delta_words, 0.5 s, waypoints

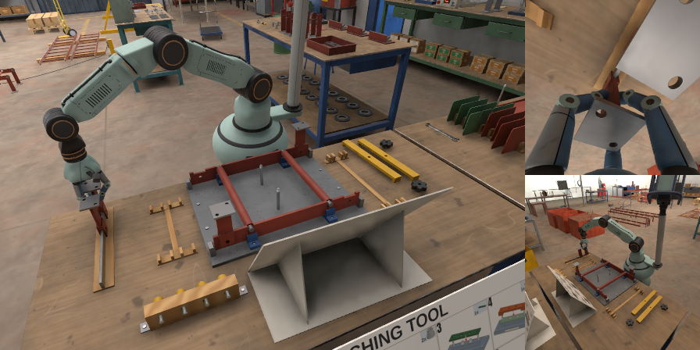R -541 594 733, 0 100 0, -93 0 -38, 3, tips 0 -14 145, 7 4 142, -4 5 143. Base. Camera 676, -2 58 81, 100 4 0

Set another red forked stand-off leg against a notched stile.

R right 2 up 38 away 1 ccw 2 open 5t500521487i485487488m517484486
